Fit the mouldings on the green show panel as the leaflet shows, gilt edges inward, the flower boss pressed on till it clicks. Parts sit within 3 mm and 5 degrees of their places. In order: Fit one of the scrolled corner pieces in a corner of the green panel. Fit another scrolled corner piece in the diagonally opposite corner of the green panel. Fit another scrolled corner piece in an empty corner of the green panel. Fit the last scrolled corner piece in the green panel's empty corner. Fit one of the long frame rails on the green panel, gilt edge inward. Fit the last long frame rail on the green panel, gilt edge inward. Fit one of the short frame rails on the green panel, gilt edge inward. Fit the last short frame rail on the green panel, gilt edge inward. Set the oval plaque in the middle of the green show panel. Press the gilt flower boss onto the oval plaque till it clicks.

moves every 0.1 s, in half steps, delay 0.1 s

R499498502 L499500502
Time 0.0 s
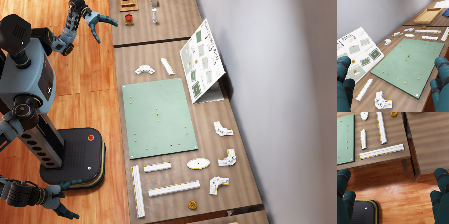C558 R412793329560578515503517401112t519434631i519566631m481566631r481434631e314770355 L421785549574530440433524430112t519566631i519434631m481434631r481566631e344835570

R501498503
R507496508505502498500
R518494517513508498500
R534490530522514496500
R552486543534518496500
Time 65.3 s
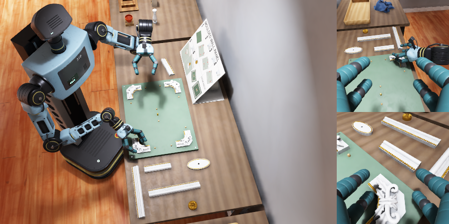C558 R465851413567554449439500421063t519461631i519540631m481539631r481462632e359841415 L475785481500553415400500500063t519540631i519461631m481461631r481539631e458823560

R501482417500532500500
R503492402500540500500
R502500390500544500500e537490495
R502502386500546500500e543486491
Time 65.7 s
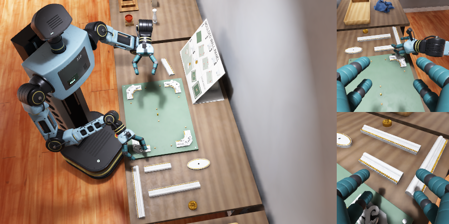C558 R465849398555554436424500435063t519461631i519540631m481539631r481461632e364840416 L475785481500553415400500500063t519540631i519461631m481461631r481539631e458823560

R501502383500546500500e546482491
R501502383500548500500e551480493
R501502383500548500500e556474494
R502502386501546498500e559470491
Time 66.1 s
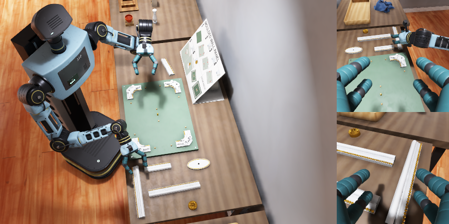C558 R466849378536555424410500457063t519461631i519540631m481539631r481461632e372837414 L475785481500553415400500500063t519540631i519461631m481461631r481539631e458823560

R502502394501542498500
R502502408500538500500
R500502432500528500500
R499500454500520500500
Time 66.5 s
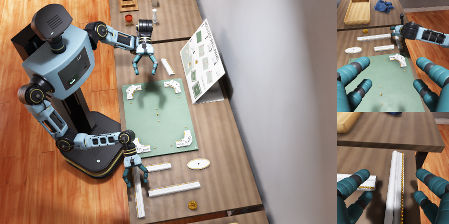C558 R466850362518555419403500478063t519461631i519540631m481539631r481461632e380832413 L475785481500553415400500500063t519540631i519461631m481461631r481539631e458823560

R498500474
R498498487
hold
hold
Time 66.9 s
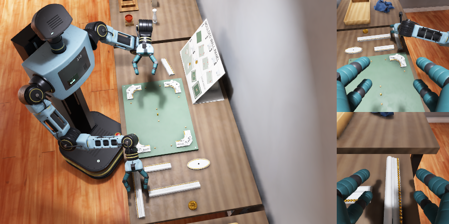C558 R466850359515555418402500482063t519461631i519540631m481539631r481461632e382831413 L475785481500553415400500500063t519540631i519461631m481461631r481539631e458823560

hold
R497508501t500503500i500496500m500496500r500504500
R497518501t500508500i500488499m500488499r500512499
R497530501t500504500i500494500m500494499r500505499
R497540501t500499500i500502500m500502500r500498500
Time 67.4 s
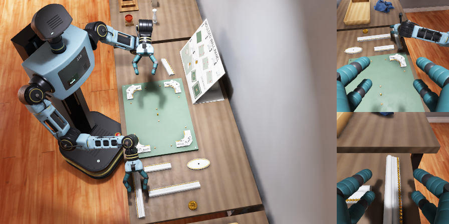C558 R466853359515555418402500482050t519466631i519532631m481532631r481468631e382831413 L475785481500553415400500500063t519540631i519461631m481461631r481539631e458823560

R499544502r500494500
R497546501
R497542501e502508517
R497538501e501508519
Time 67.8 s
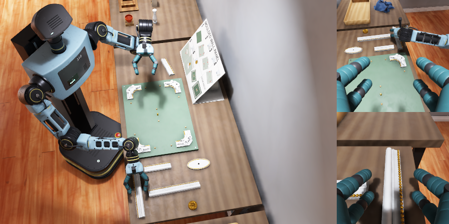C558 R466860359515555418402500482058t519463631i519537631m481537631r481463631e382832415 L475785481500553415400500500063t519540631i519461631m481461631r481539631e458823560

R497530501
R497520501
hold
R497504501
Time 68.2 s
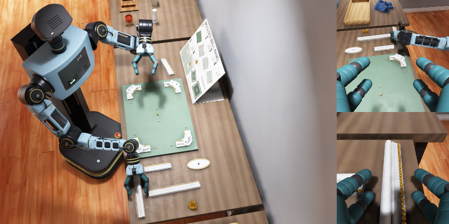C558 R466864359515555418402500482058t519463631i519537631m481537631r481463631e382833417 L475785481500553415400500500063t519540631i519461631m481461631r481539631e458823560

hold
hold
hold
Rm500485500r500515500
hold
